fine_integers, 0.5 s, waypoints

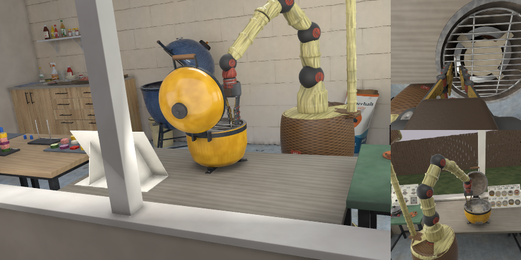R 506 -130 224, -1 1 -100, 38 -93 -1, 17. Base. Camera 1833 1170 671, -62 -74 -25, -75 66 -11
50564,-13046,22426,-30724,-5997,97,1697,0,0,0

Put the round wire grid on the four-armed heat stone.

48879,-13768,29719,-30726,-5993,95,5863,4,-3,0
